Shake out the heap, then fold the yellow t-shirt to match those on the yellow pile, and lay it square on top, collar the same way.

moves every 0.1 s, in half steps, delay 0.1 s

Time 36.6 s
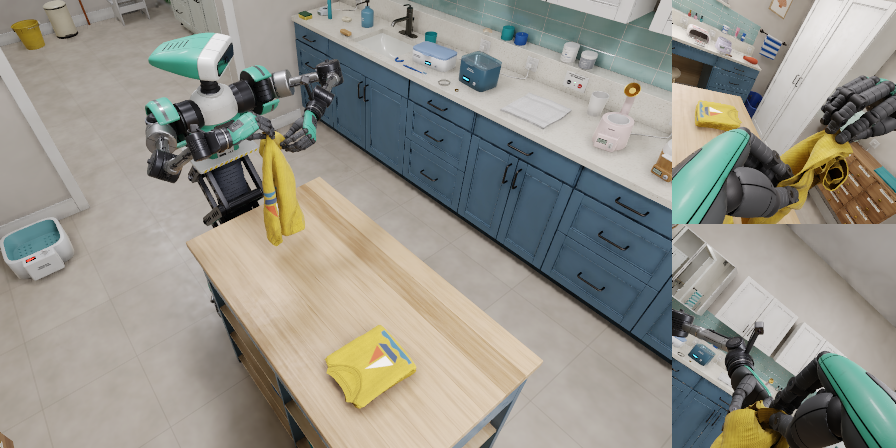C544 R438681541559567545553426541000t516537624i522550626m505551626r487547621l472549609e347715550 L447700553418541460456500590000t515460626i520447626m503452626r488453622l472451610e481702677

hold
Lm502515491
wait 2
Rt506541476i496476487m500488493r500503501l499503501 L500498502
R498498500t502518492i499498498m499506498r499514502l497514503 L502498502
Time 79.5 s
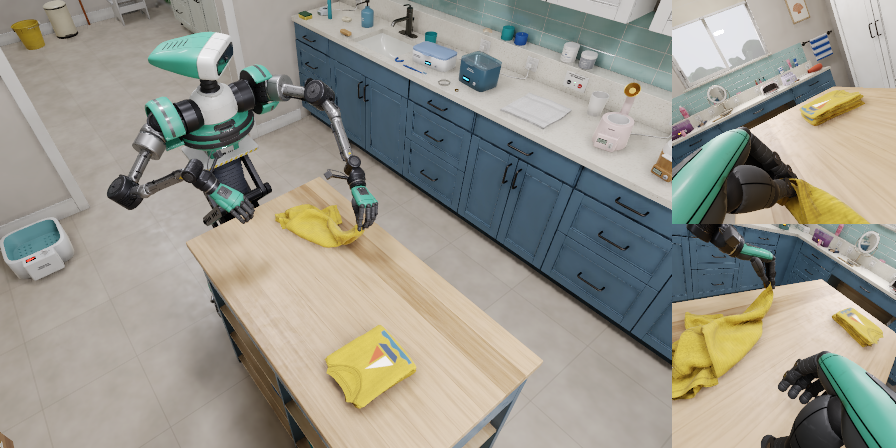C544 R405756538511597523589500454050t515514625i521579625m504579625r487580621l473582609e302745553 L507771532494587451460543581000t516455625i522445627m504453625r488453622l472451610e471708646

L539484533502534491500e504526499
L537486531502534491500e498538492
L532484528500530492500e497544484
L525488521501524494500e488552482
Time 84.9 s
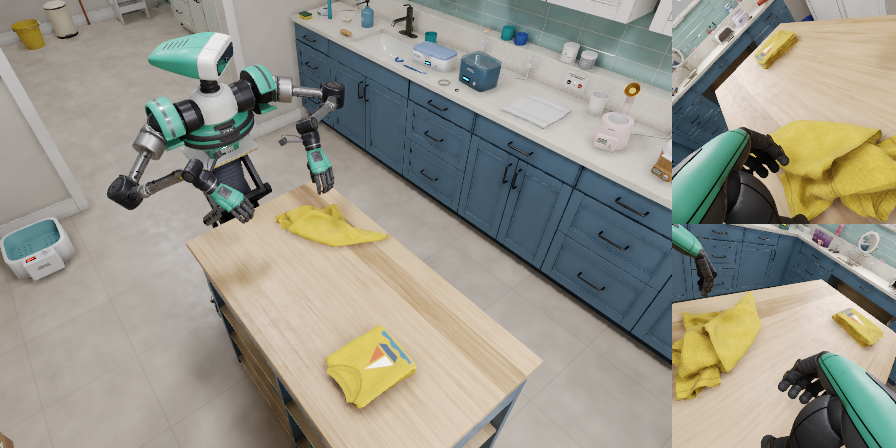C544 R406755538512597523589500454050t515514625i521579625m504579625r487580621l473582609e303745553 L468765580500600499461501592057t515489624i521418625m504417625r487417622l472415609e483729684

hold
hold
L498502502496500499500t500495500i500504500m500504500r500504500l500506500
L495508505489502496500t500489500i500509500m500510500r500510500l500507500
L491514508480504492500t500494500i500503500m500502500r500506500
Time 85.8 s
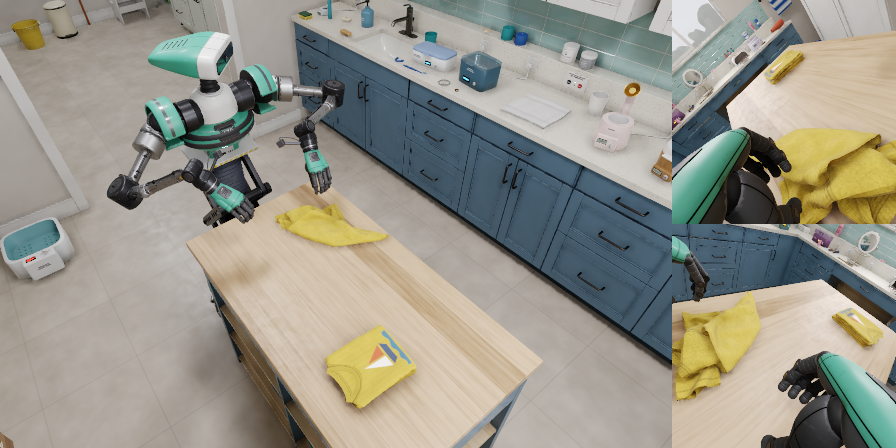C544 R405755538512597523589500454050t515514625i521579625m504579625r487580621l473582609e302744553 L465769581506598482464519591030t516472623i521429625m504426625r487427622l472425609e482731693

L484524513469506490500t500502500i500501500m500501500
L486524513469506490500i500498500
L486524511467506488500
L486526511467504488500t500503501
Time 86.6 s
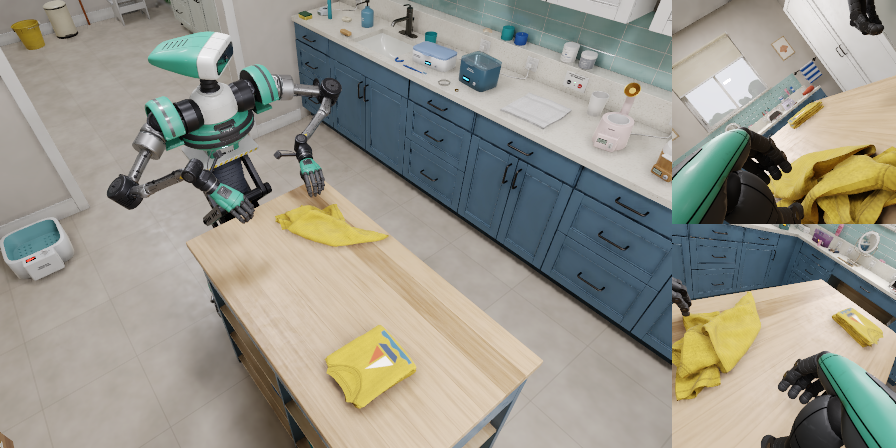C544 R405755538512597523589500454050t515514625i521579625m504579625r487580621l473582609e302744553 L460778584517580442477561576034t515478624i521429625m504428625r487428622l472426609e477739709

hold
hold
hold
L501508496
L504516491
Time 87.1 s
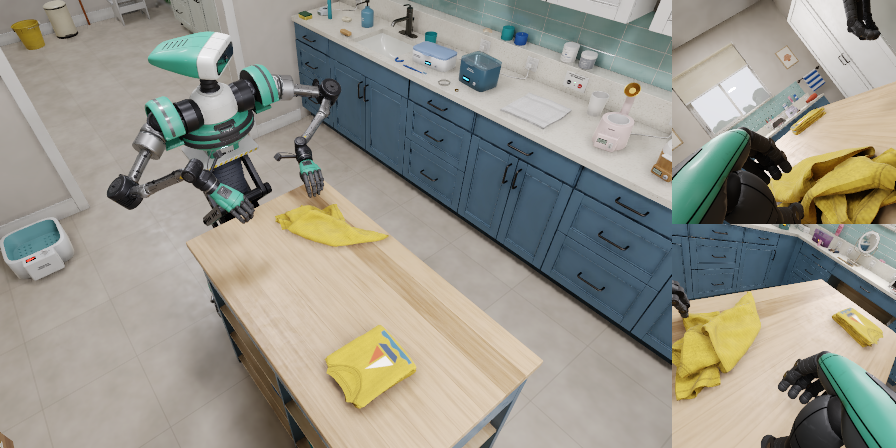C544 R405755538512597523589500454050t515514625i521579625m504579625r487580621l473582609e302744553 L459779584517577439479564574034t515477625i521429625m504428625r487428622l472426609e477739710

L507524484
L508528480e502516479
L506530478
L506528478
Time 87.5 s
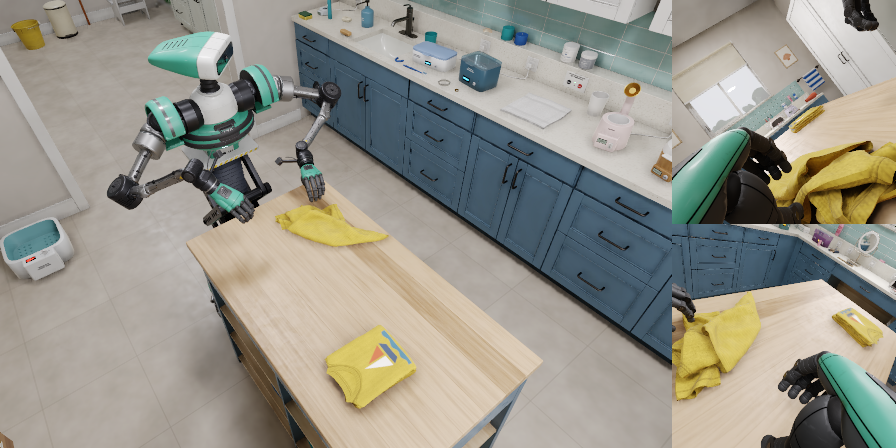C544 R405755538511597523589500454050t515514625i521579625m504579625r487580621l473582609e302744553 L460783582517577439479564574034t515477625i521429625m504428625r487428622l472426609e477742707

L506524480
L505520485
L502510491
hold
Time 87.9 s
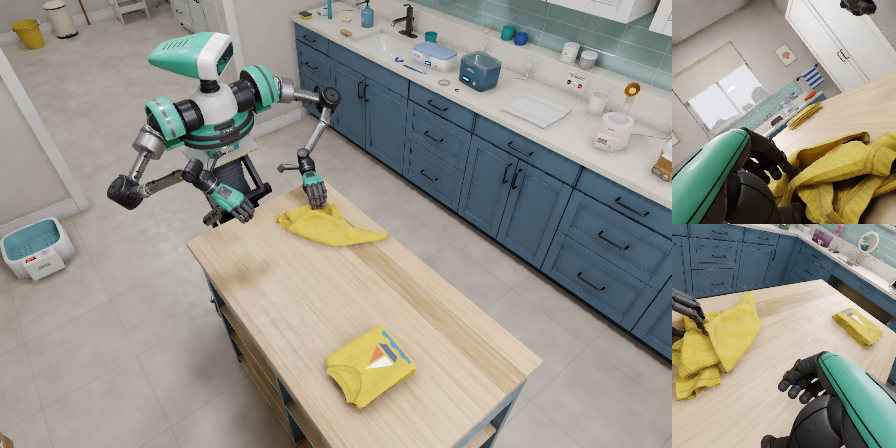C544 R405755538512597523589500454050t515514625i521579625m504579625r487580621l473582609e302745553 L462789578517577439479564574034t515477625i521429625m504428625r487428622l472426609e476746703

hold
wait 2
Lt500494500i500504500m500505500r500505500l500506500
hold
Lt500495500i500504500m500505500r500505500l500505500
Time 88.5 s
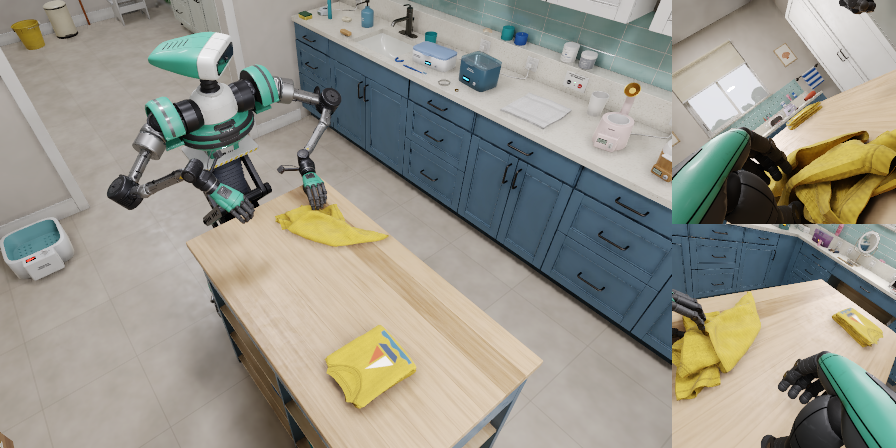C544 R405755538511597523589500454050t515514625i521579625m504579625r487580621l473582609e302745553 L462789577517577439479564574028t515474625i521431625m504431625r487431622l472430609e476747703

Lt500495500i500504500m500505500r500505500l500505500
Lt500496500i500504500m500505500r500505500
Lt500496500i500504500m500505500r500505500l500505500
Lt500495500i500504500m500505500r500505500l500504500
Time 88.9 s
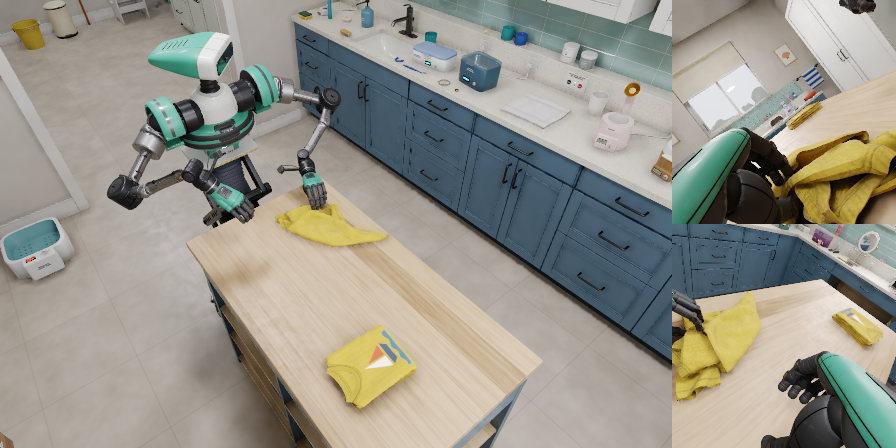C544 R405755538511597523589500454050t515514625i521579625m504579625r487580621l473582609e302745553 L462789577517577439479564574017t515469625i521436625m504438625r487437622l472435609e476747703

Lt500495500i500504500m500505500r500506500l500504500
Lt500495500i500504500m500505500r500506500l500504500
Lt500495500i500504500m500505500r500506500l500504500
Lt499495500i500504500m500505500r500506500l500504500
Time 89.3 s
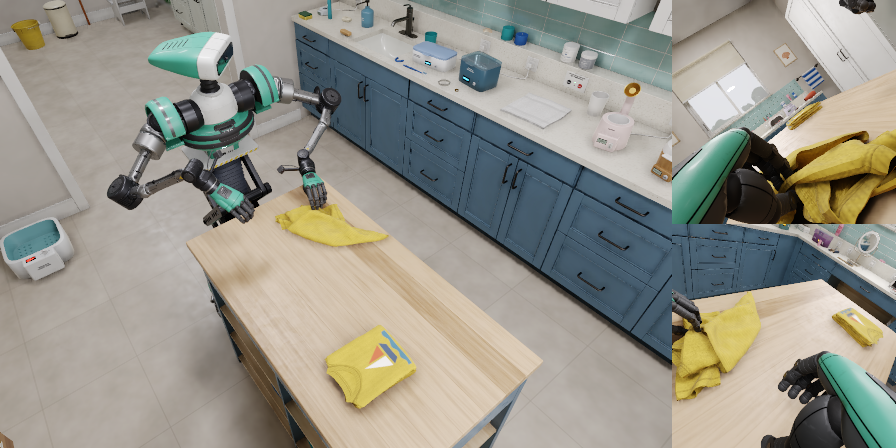C544 R405755538511597523589500454050t515514625i521579625m504579625r487580621l473582609e302745553 L462789577517577439479564574006t516463625i521441625m504444626r487444622l472441609e476747703

Lt499495500i500505500m500506500r500506500l500504500
Lt500493499i500505500m500506499r500506500l501505500
Lt500492499i500506500m500507499l501505500
Lt500496499i500507499l500505500
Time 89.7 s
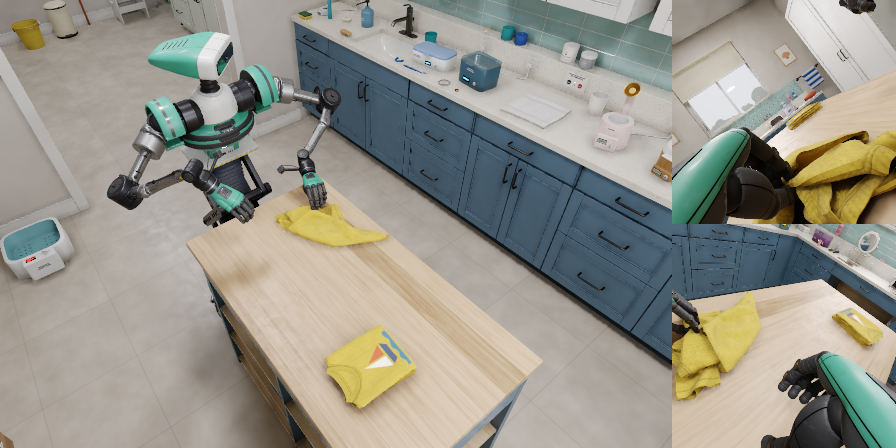C544 R405755538511597523589500454050t515514625i521579625m504579625r487580621l473582609e302745553 L462789577517577439479564574000t515461626i521444626m504448626r487452622l472447609e476747703

Li500508498l500504500
Lt501485495i499508497m501505497
Lt504466485i498516492m502510494
Lt507451472i497525487m502514492
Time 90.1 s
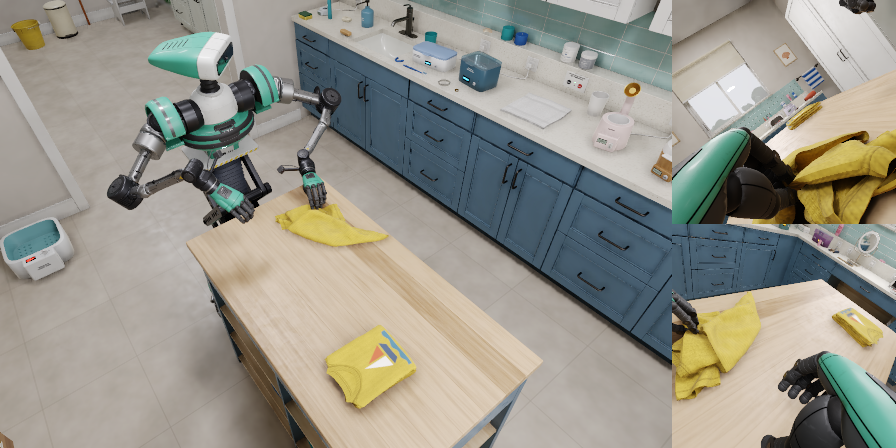C544 R405755538511597523589500454050t515514625i521579625m504579625r487580621l473582609e302745553 L462789577517577439479564574000t515461626i521447626m504451626r487453622l472451609e476747703

Lt508448467i497529485m501516491
hold
Li497530484
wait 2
L503492504
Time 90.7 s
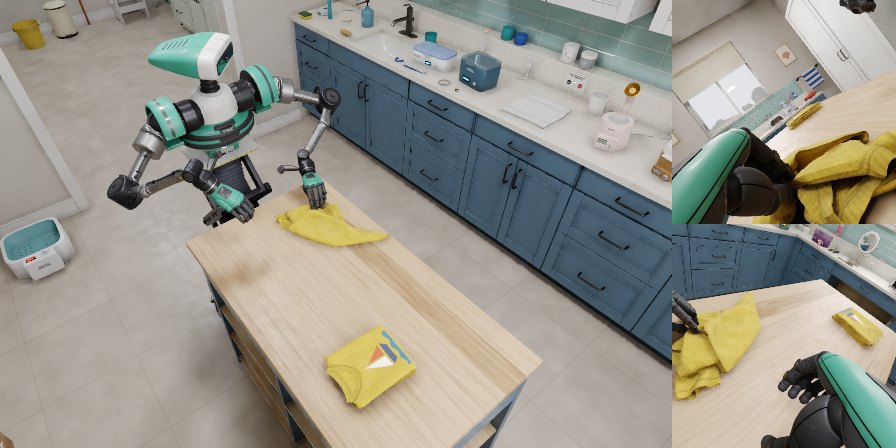C544 R405755538511597523589500454050t515514625i521579625m504579625r487580621l473582609e302745553 L462789577517577439479564574000t515459625i521445627m504451626r487453622l472451609e476747703

L505482505502498500500
L508468511506498501500
L511458514509498502500
L520450518509496502500
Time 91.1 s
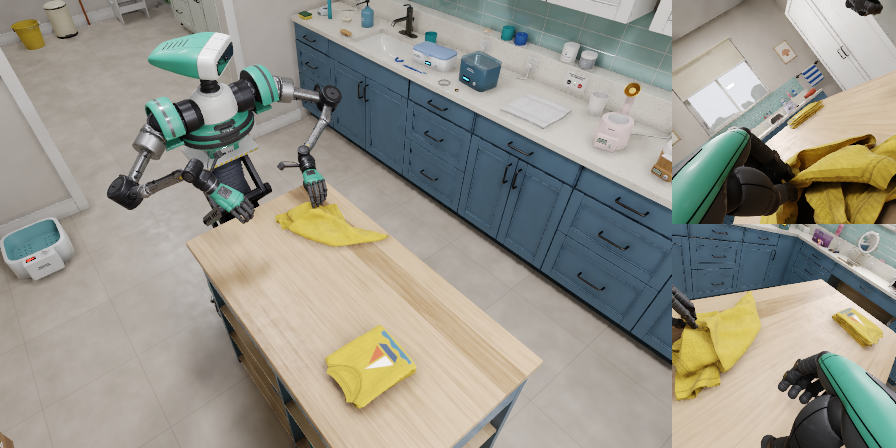C544 R406755538511597523589500454050t515514625i521579625m504579625r487580621l473582609e302745553 L463785579517579441478562576000t515459625i521445627m504451626r487453622l473451609e477744704

L525448521509496504500
L529448523509498506500
L533452524506498511500
L536454527505500513500
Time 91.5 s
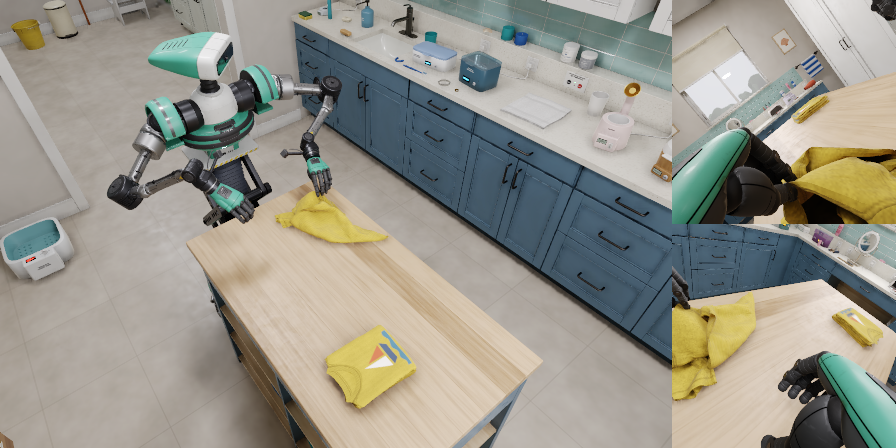C544 R405755538512597523589500454050t515514625i521579625m504579625r487580621l473582609e302745553 L468774583516583446474556579000t515459625i521445627m504451626r487453622l473451609e478736709

L539456529503500514500
L543456528502500512500
L545460530504500511500
L547462531505500513500
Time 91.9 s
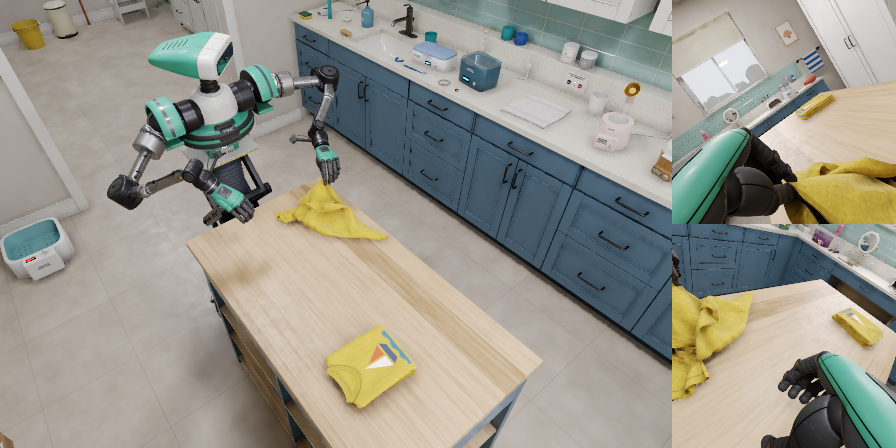C544 R405755538512597523589500454050t515514625i521579625m504579625r487580621l473582609e302745553 L476766589508585448469552580000t515459625i521445627m504451626r487453622l473451609e477727716

L550466533505500513500
L552468534505500513500
L554470534505500513500
L549474531502500512500
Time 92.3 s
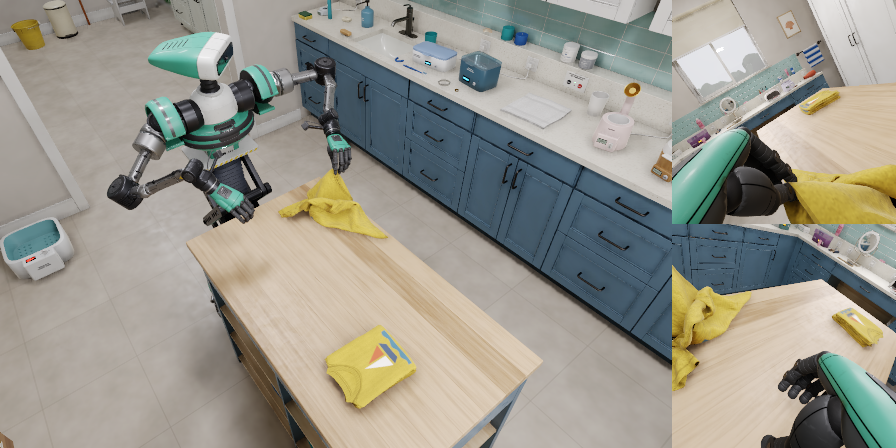C544 R405755538512597523589500454050t515514625i521579625m504579625r487580621l473582609e302745553 L486759596501587451464546581000t515458625i521445627m504451626r487453622l473451609e474721723

L544480528502500510500
L535488521502500508500
L524492516501500506500
L512496508
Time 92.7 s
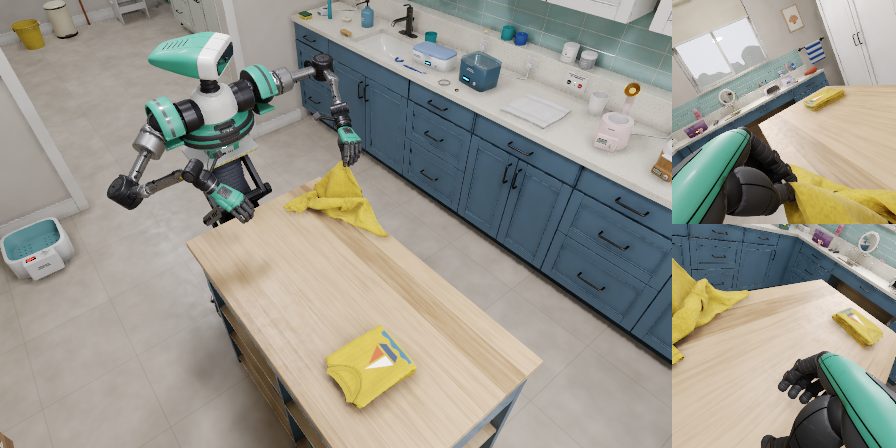C544 R406755538512597523589500454050t515514625i521579625m504579625r487580621l473582609e302745553 L495756601495588452461543582000t515458625i521445627m504451626r487453622l473451609e472718727

hold
hold
hold
hold
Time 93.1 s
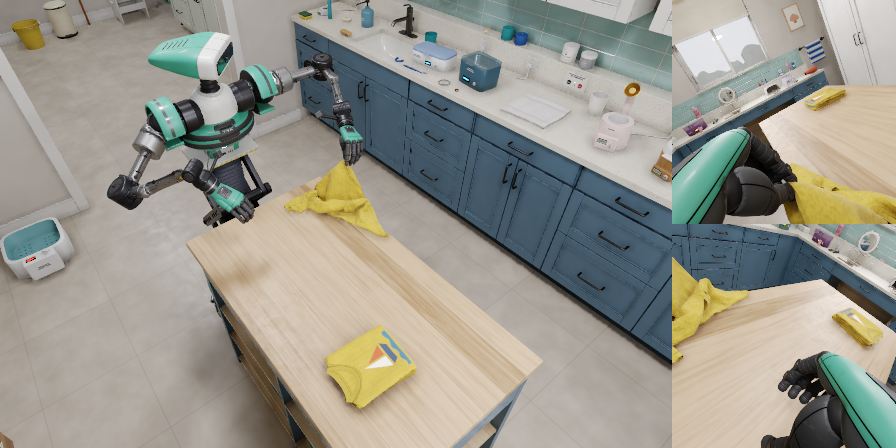C544 R405755538511597523589500454050t515514625i521579625m504579625r487580621l473582609e302745553 L496755602495588452461542582000t515458625i521445627m504451626r487453622l473451609e471718727

hold
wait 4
R506500511498500500500
R513500526498502500500
R525500544496502501500
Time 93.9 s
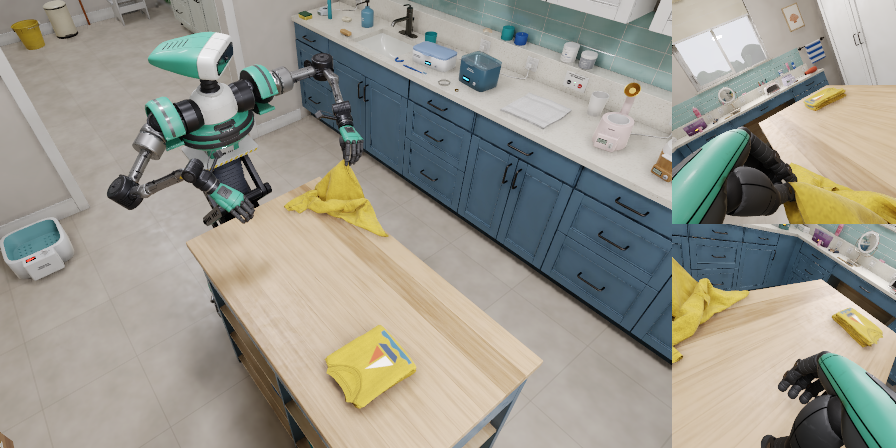C544 R406756539511597523589500454050t515514625i521579625m504579625r487580621l473582609e303745553 L496755602495588452461542582000t515458625i521445627m504451626r487453622l473451609e471718727

R534502558494502499500
R546506572490504500500
R551508581490504500500
R554510585490504500500
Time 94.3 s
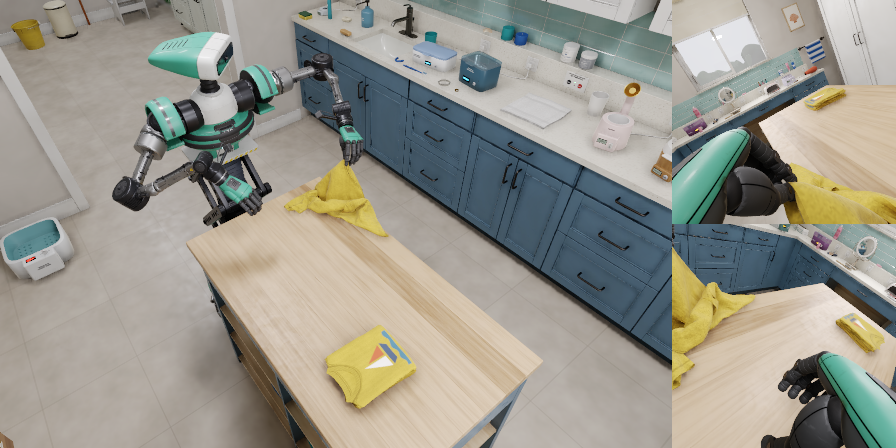C544 R412756549512598518588498453050t515514625i521579625m504579625r487580621l473582609e308747553 L496755602495588452461542582000t515458625i521445627m504451626r487453622l473451609e471718727

R554514583490504500500
R553516579490504500500
R553518577490504500500e572510504
R554520575490504500500e577508507
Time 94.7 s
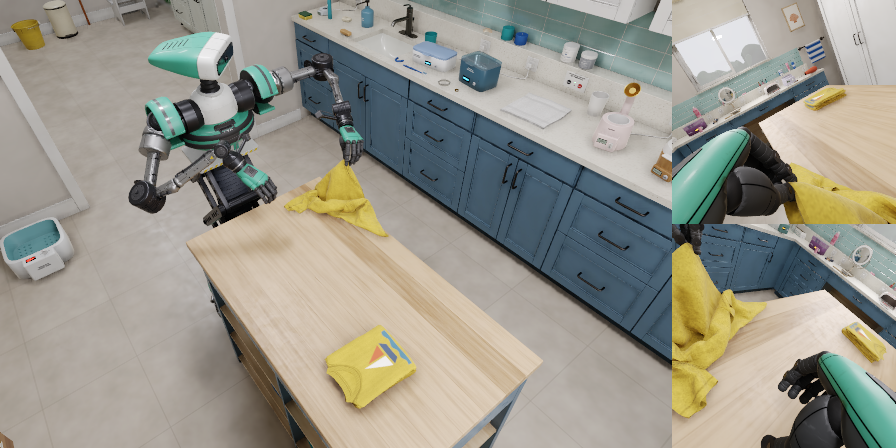C544 R423759566512599511587495450050t515514625i521579625m504579625r487580621l473582609e322750553 L496755602495588452460542582000t515458625i521445627m504451626r487453622l473451609e471718727

R556522572490504500500e580510512
R555524570490504500500e580512520
R555526568490506500500e579510525
R554532566490506500500e575508529
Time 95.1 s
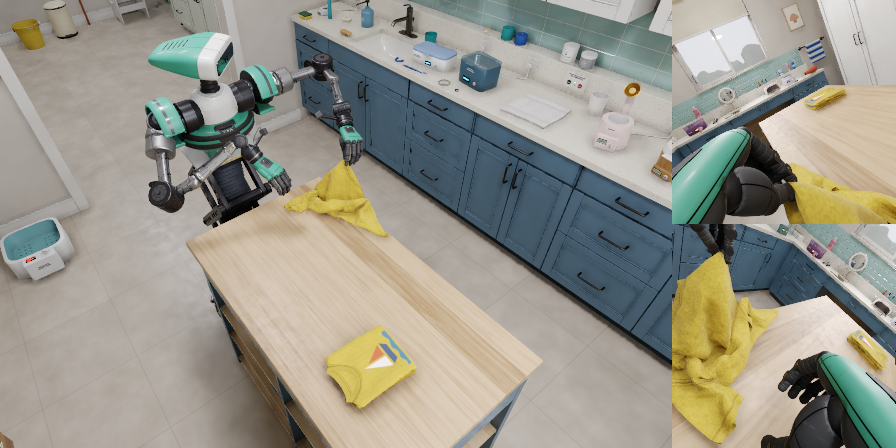C544 R435764581512599503585491448050t515514625i521579625m504579625r487580621l473582609e338752555 L496755602495588452460542582000t515458625i521445627m504451626r487453622l473451609e471718727

R554540562490506500500e572510532
R548544555490504500500
R542542546492504500500
R532532534
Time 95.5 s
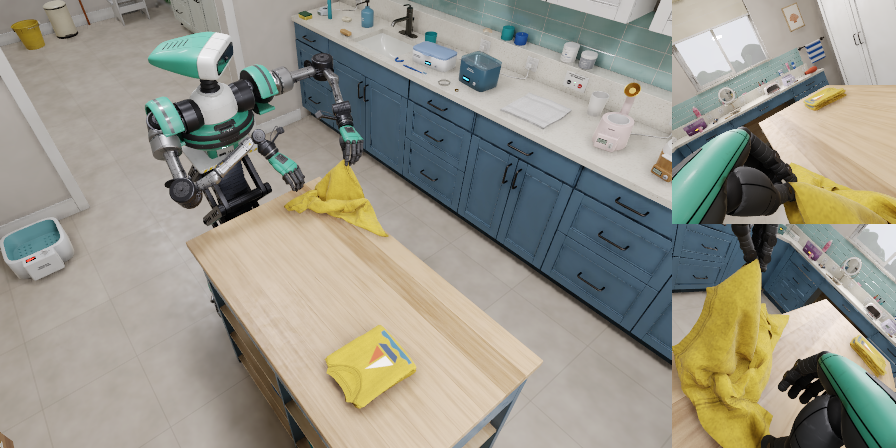C544 R445771594511599495583488445050t515514625i521579625m504579625r487580621l473582609e353754562 L496756602495588452460542582000t515458625i521445627m504451626r487453622l473451609e471718727

R519522523496502501500
R508512511
hold
R500500500
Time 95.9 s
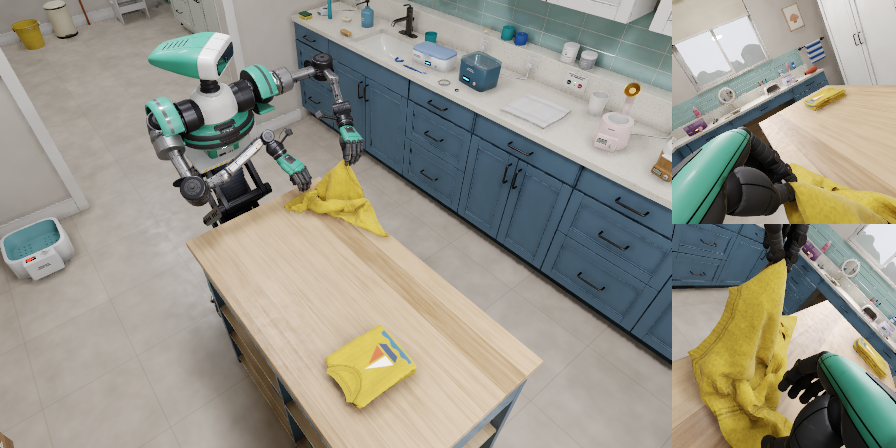C544 R450777599511599492582487444050t515514625i521579625m504579625r487580621l473582609e358756566 L496755602495588452460542582000t515458625i521445627m504451626r487453622l473451609e471718727

hold
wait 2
R501500504500500498500t500506499i500496500m500496500r500496500l500495500
R502500510497502496500t500507499i500490500m500490500r500490500l500489500
R502502518494504493500i500490500m500490500r500490500l500494500
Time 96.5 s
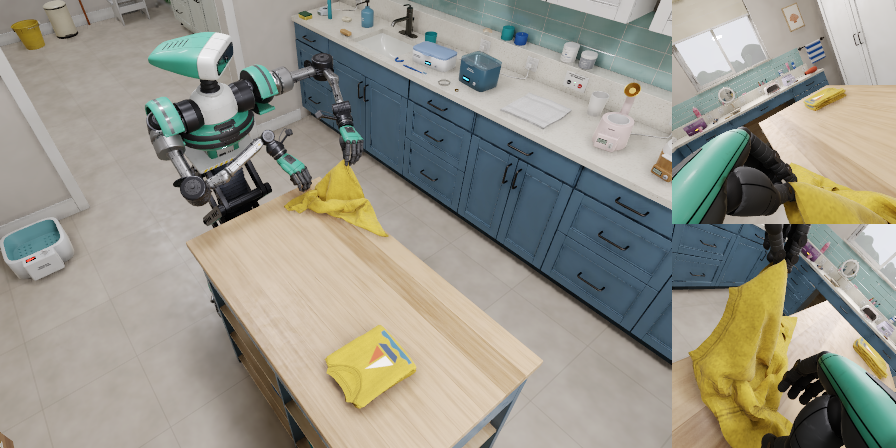C544 R450777599512599492582486444044t515517624i521577625m504577625r487577621l473578609e358756566 L496755602495588452460542582000t515458625i521445627m504451626r487453622l473451609e471718727

R504506522492506489500t500504500i500495500m500495500r500495500l500495500
R505510524492508489500i500498500m500498500r500498500
R507514523491508487500t500503500i500499500
R506518521489508488500t500499500i499500500
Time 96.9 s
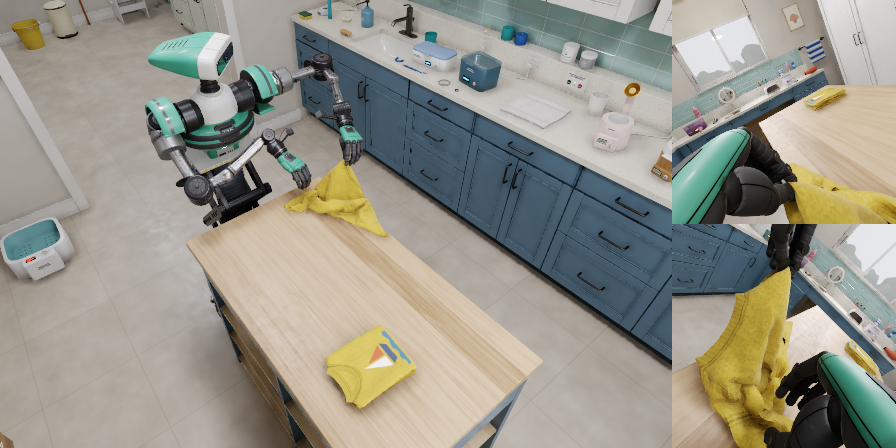C544 R451778603518597486578477441031t515522624i521569625m504569625r487570621l473571609e360757569 L496755602495588452460542582000t515458625i521445627m504451626r487453622l473451609e471718727

R508522519489508488500t500509498i500495499m500497499
R508524517491506487500t500501500i500499500m500500501
R507528515491506487500t500507499i500497500m500498500e509506513
R509528514492506489500t501516496i500492498m500496499
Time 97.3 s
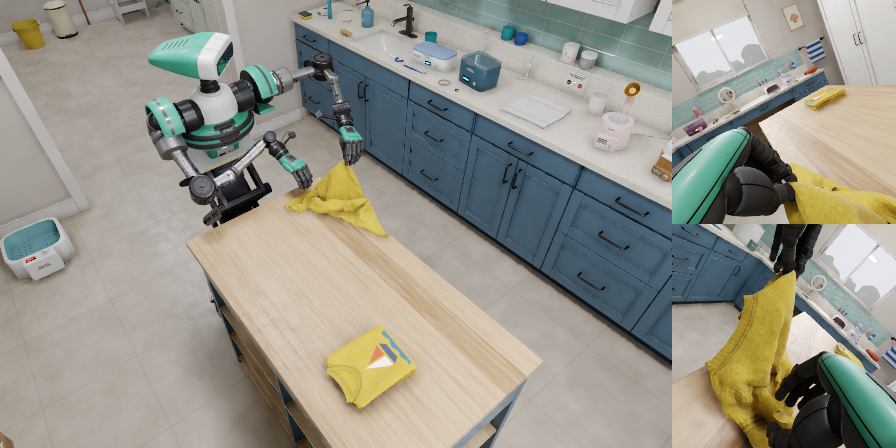C544 R453783607525594478572467440025t515526624i521567625m504568625r487569621l473571609e362759572 L496755602495588452460542582000t515458625i521445627m504451626r487453622l473451609e471718727

R509530513492506491500t500498501i500502500m500501500
R509536506495504495500
R509538504
R509532502
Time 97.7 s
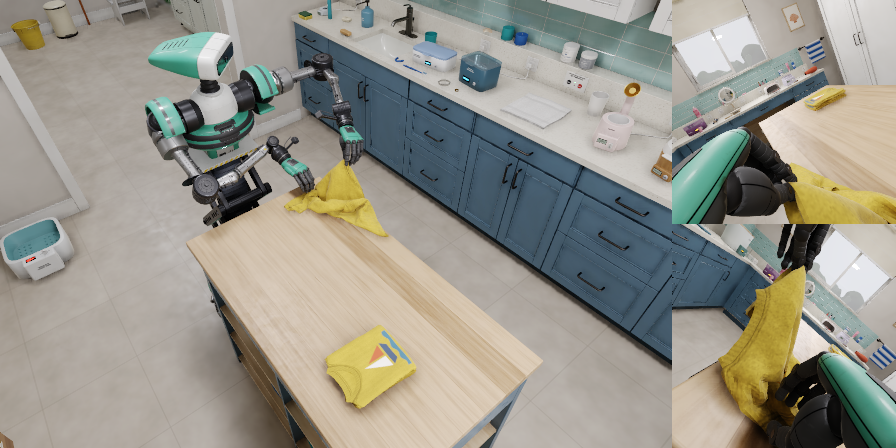C544 R456790609529592473568460439025t515527624i521567625m504568625r487569621l473571609e364761575 L496755602495588452460542582000t515458625i521445627m504451626r487453622l473451609e471718727

R504522501t500499500
R502512500
hold
Rt501497501
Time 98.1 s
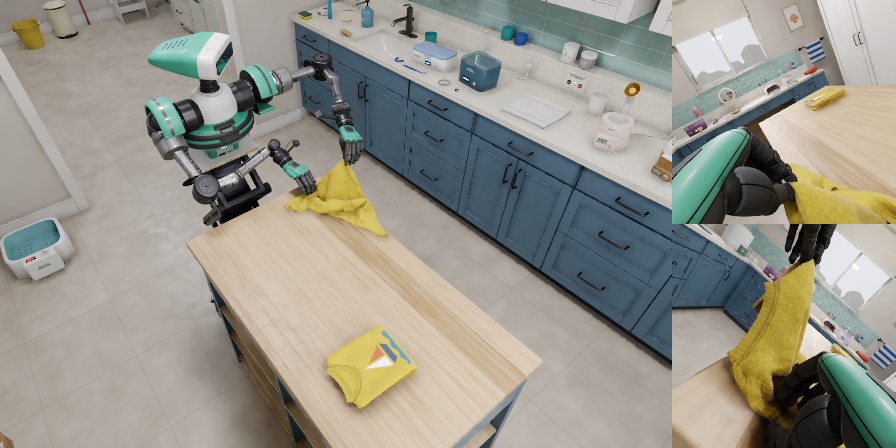C544 R456792609530592473568460439025t514528624i521568625m504568625r487569621l473571609e364763577 L495755602495588452461542582000t515458625i521445627m504451626r487453622l473451609e471718727

Rt501496501
hold
Rt502495501
Rt502494502
R501510496500500502500t501500501i500497500m500496500r500497500l500496500
R505510495508500509500t501502501i500496500m500495500r500495500l500495500
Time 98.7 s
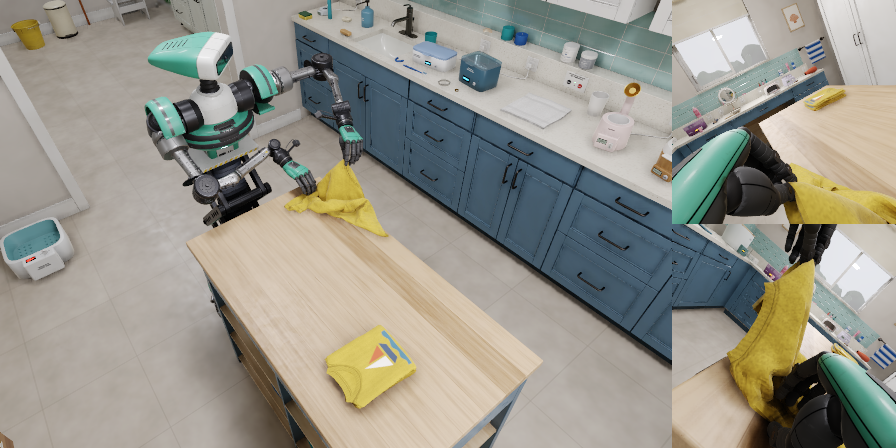C544 R456792609530592473568460439025t514528624i521568625m504568625r487569621l473571609e364763577 L495755602495588452461542582000t515458625i521445627m504451626r487453622l473451609e471718727

R507508493513502514500t501503501m500495500l500495500
R507506493516502517500t500502501i500496501m500495500r500495500l500495500
R505504495513500516500t500502500i500496500m500495500r500495500l500495500
R505504495508500511500t500504500i500495500m500495500r500495500l500495500
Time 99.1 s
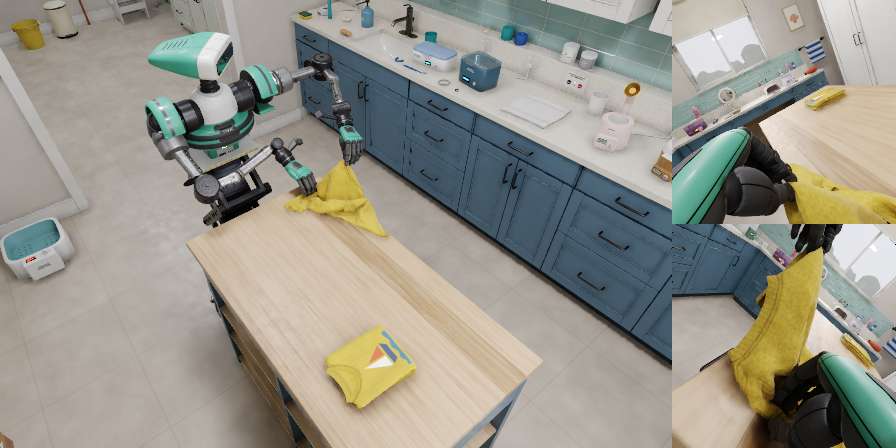C544 R457793609521596481571472435014t515533624i521563626m504561626r487563621l472564609e364763577 L496755602495588452461542582000t515458625i521445627m504451626r487453622l473451609e471718727

R503504495503500505500t500504500i500494500m500495500r500495500l500495500e504492497
R502502498503500504500t500503500i500495500m500495500r500495500l500495500
Rt500504500i500494500m500494500r500495500l500495500
R500502498t500504500i500494500m500494500r500495500l500495500
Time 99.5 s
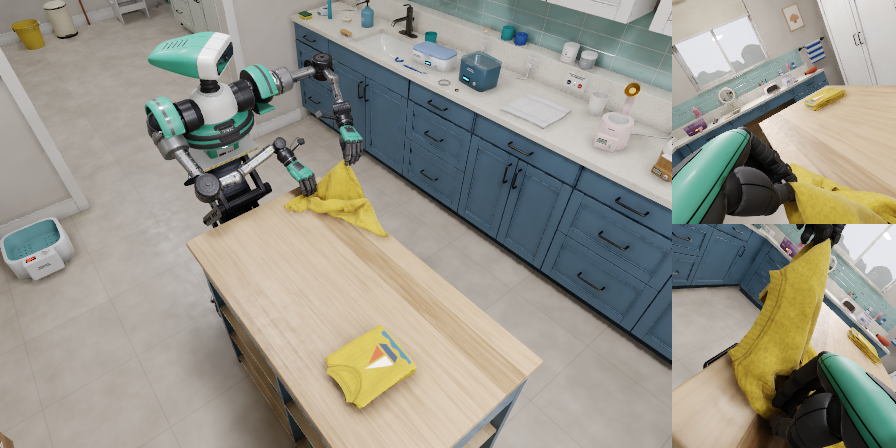C544 R457793608516597485572478435004t515537624i521557626m504555626r487556622l472557609e365762577 L496755602495588452460542582000t515458625i521445627m504451626r487453622l473451609e471718727

R500502498500500502500t500504500i500494499m500494499r500495500l500495500
Rt500505500i500493499m500494500r500495500l500495500
R500502498502500502500t500506500r500495500l500495500
Rt501515494i499490496m500495497
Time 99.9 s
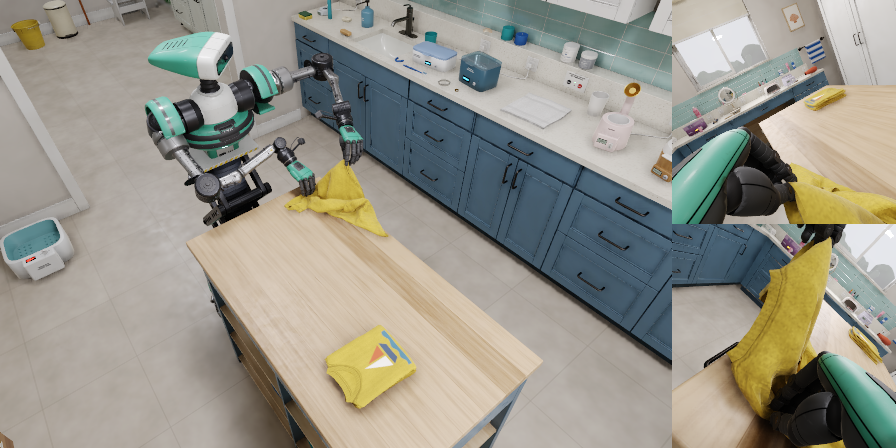C544 R457793608516598485572478434000t515539625i522553626m504550627r487550622l472551609e365761577 L496755602495588452460542582000t515458625i521445627m504451626r487453622l473451609e471718727

Rt504534483i497479491m501489493
R500504498500500502500t507548469i496470485m502485491
Rt507548468i496469484m503486492
R500500500
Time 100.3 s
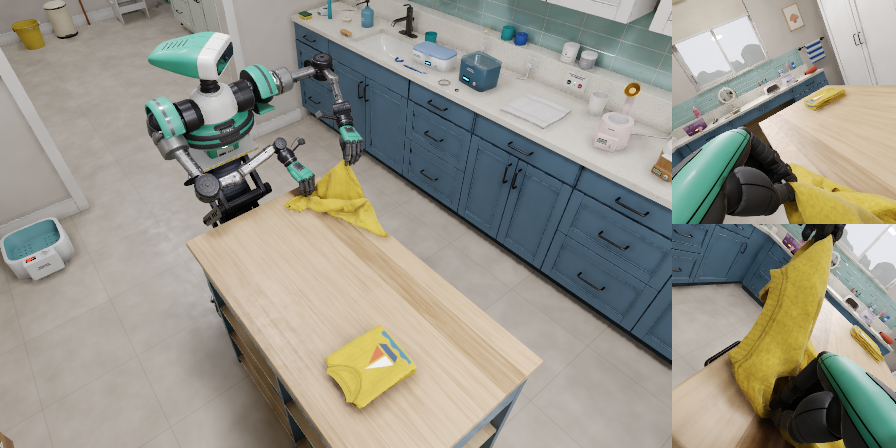C544 R457794608515598486573480434000t515543624i522552626m503547625r487547622l472549609e365762577 L496755602495588452460542582000t515458625i521445627m504451626r487453622l473451609e471718727

Rm502486492
hold
hold
R500492498
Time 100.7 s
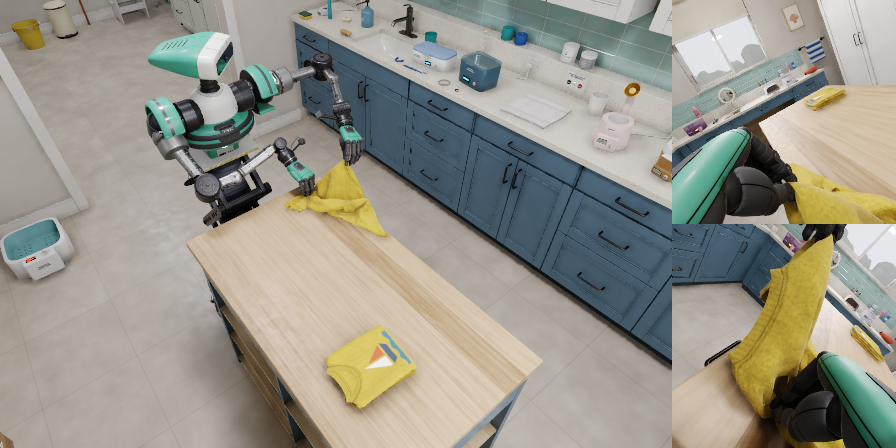C544 R457794608515598486573480434000t515544624i522553626m504548626r487547622l472549609e365762577 L496755602495588452460542582000t515458625i521445627m504451626r487453622l473451609e471718727

R499482496
R496466493m501485491
R494454489
R493448485498500498500
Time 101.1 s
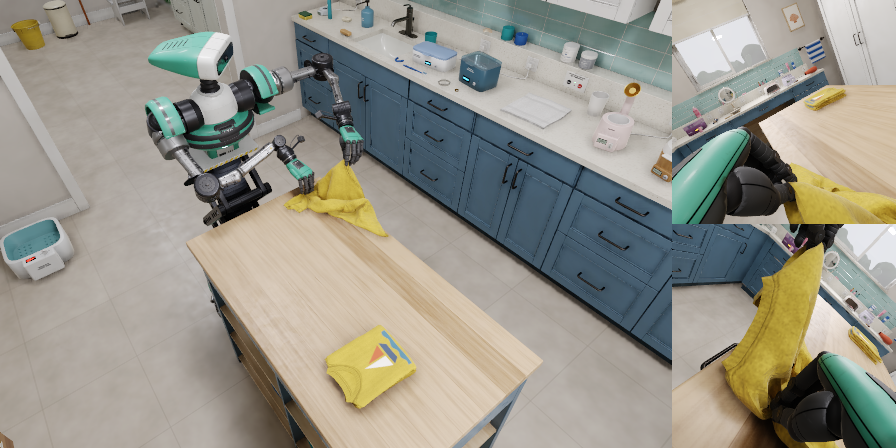C544 R457789607515598486573480434000t515544624i522553626m504548626r487547622l472549609e365761577 L496755602495588452460542582000t515458625i521445627m504451626r487453622l473451609e471718727

R492448481
R489450478498500498500
R486452472497500496500e491480475
R485456466e488480472
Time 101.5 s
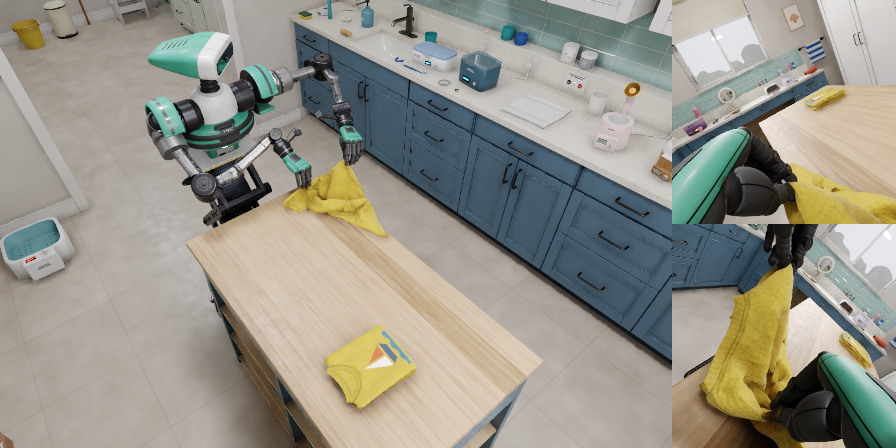C544 R455779603516598485572478435000t515544624i522553626m504548626r487547622l472549609e365758574 L496755602495588452460542582000t515458625i521445627m504451626r487453622l473451609e471718727

R485456464498500498500
R484460460498500498500
R483462459
R485470464498500498500
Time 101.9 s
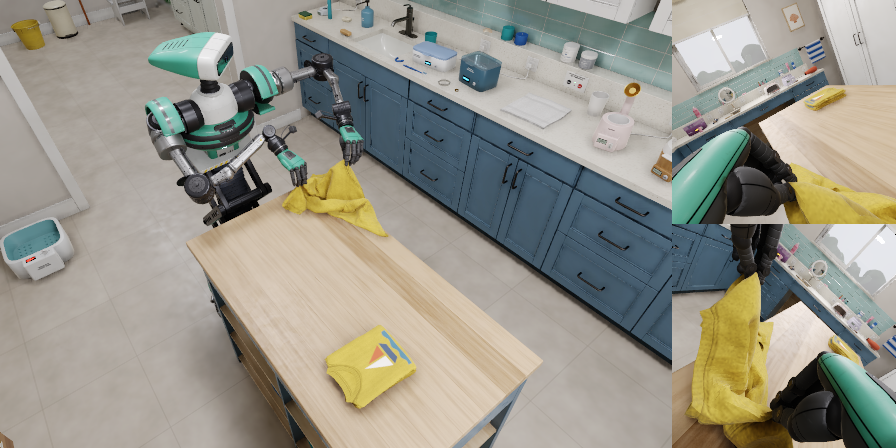C544 R452770595518597483572476435000t515544624i522553626m504548626r487547622l472549609e362754568 L496755602495588452460542582000t515458625i521445627m504451626r487453622l473451609e471718727

R488480474
R493490487
hold
hold
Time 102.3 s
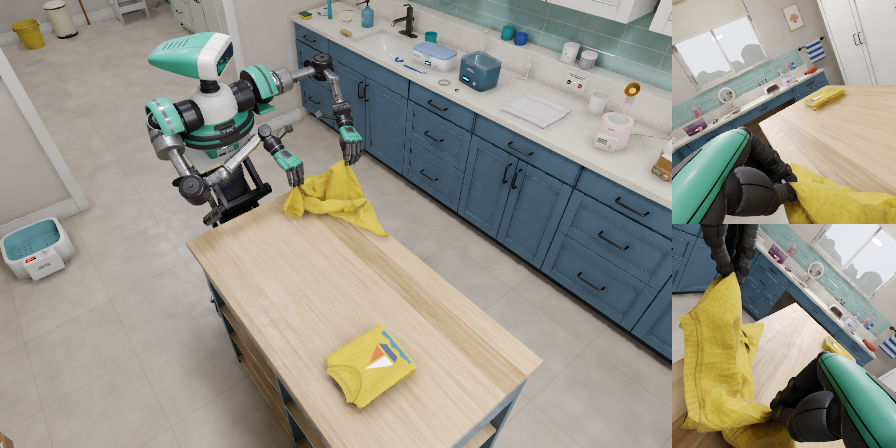C544 R450767590518597483572475435000t515544624i522553626m504548626r487547622l472549609e358753565 L496755602495588452460542582000t515458625i521445627m504451626r487453622l473451609e471718727

hold
R500500500
hold
hold
hold
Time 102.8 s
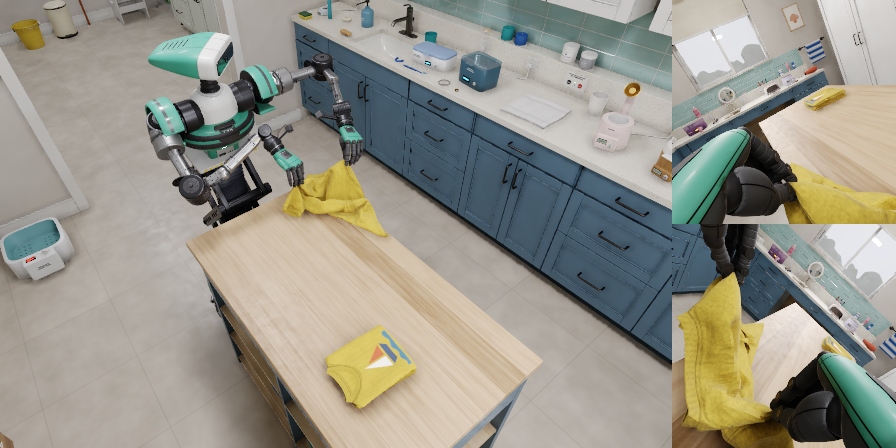C544 R450767590518597483572475435000t515544624i522553626m504548626r487547622l472549609e358753565 L496755602495588452460542582000t515458625i521445627m504451626r487453622l473451609e471718727

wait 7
R496494493 L498494500
R493486485502500498500 L498490498502500500500
R487478476 L495482497
R483472467502500500500 L493476493504500499500
R479462457502500500500 L490468492504498499500
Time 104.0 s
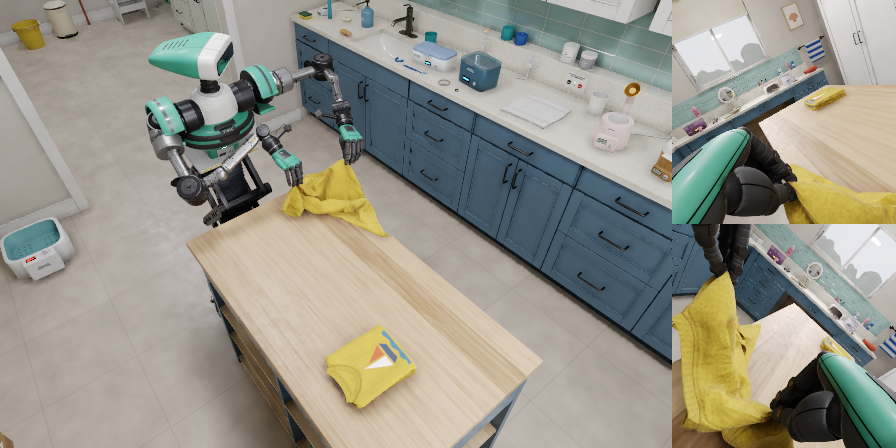C544 R449764588519597483572475435000t515544624i522553626m504548626r487547622l472549609e356752563 L495754602495588453460541582000t515458625i521445627m504451626r487453622l473451609e471718727

R475456450504498499500e468478472 L487462488504498499500
R472448442 L485456487504498497500
R469440437504500499500 L484452483505500497500
R469436437504500499500 L481446479506500499500
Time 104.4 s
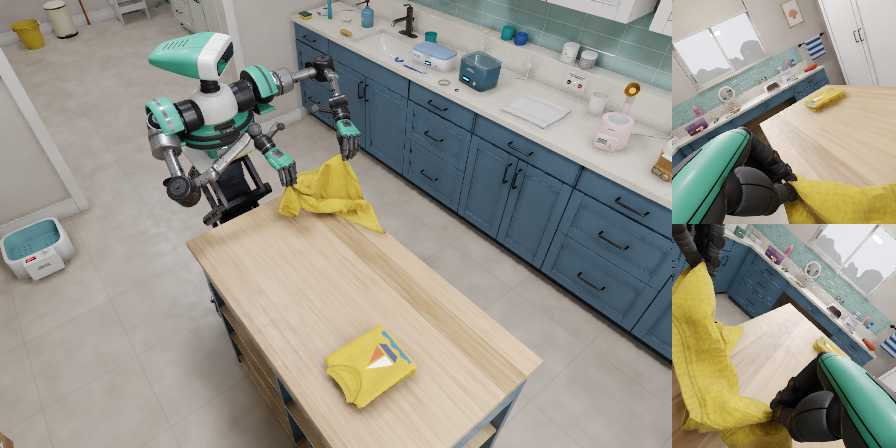C544 R444756578520597485572476435000t515544624i522553626m504548626r487547622l472549609e350749558 L493747600496589455460539583000t515458625i521445627m504451626r487453622l473451609e473718725

R469434437504498497500 L479444478506498499500
R469434439 L477442476506498499500e521502461
R467432439504500499500 L476440470508498500500e524498448
R468428441 L472438465509498502500
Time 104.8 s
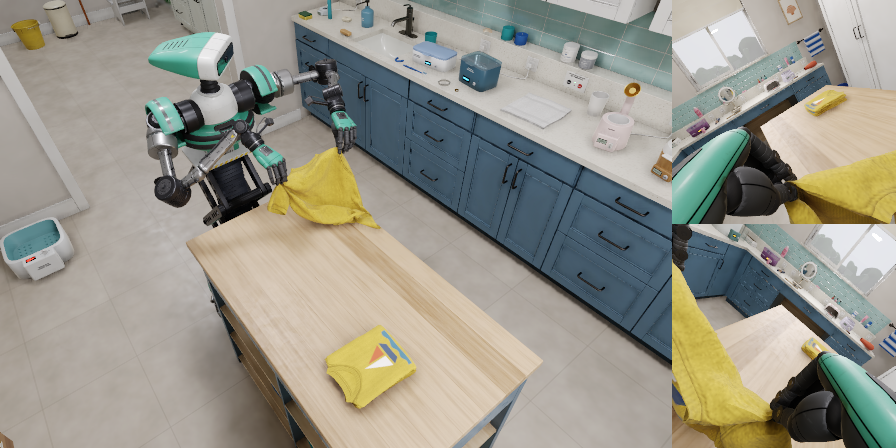C544 R438743565521597488572476435000t515544624i522553626m504548626r487547622l472549609e343744553 L490735595497591459459537584000t515458625i521445627m504451626r487453622l473451609e477720718

R469428441504500501500 L468440462507498503500
R471426441 L467438458506498501500
R469426441502500500500 L466434456506498501500
R468426445502500500500 L464434456506498501500
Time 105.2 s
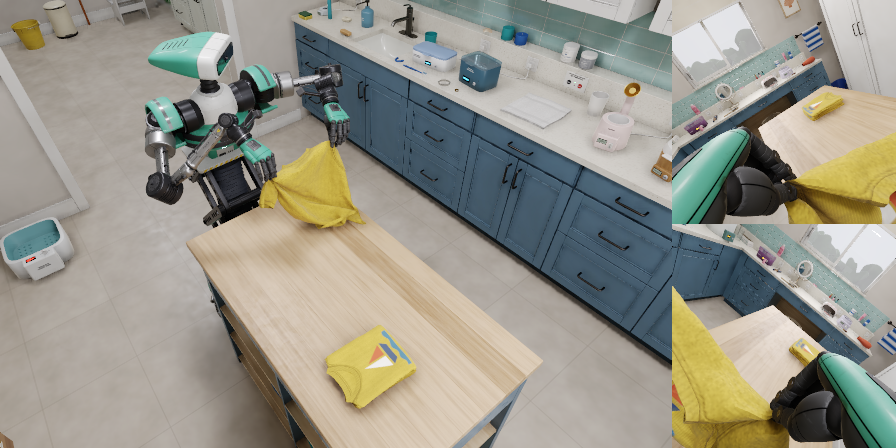C544 R432728553521597491572478435000t515544624i522553626m504548626r487547622l472549609e339737550 L484723587497593464457531585000t515458625i521445627m504451626r487453622l473451609e482719704

R469426447504500499500 L464434456506498501500
R471426449 L467436458506498501500
R471428451504500497500 L469436459506498501500
R472428453e493456493 L472438463506498499500
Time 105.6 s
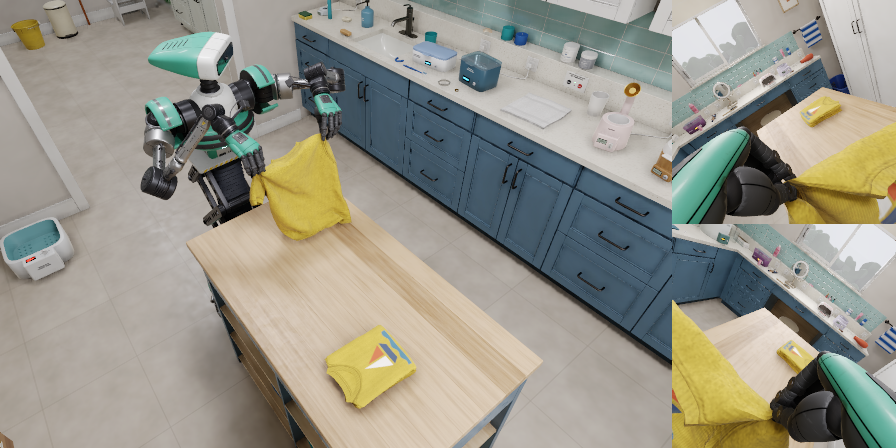C544 R426713542521597493573479434000t515545624i522553626m504548626r487547622l472549609e337730548 L477710578496595468456527586000t515458625i521445627m504451626r487453622l473451609e484714686

R472430455502500498500 L472438465506498499500
R473430459 L472438465
R475434460502500498500 L473440467504500499500
R478438464 L477444470504500499500
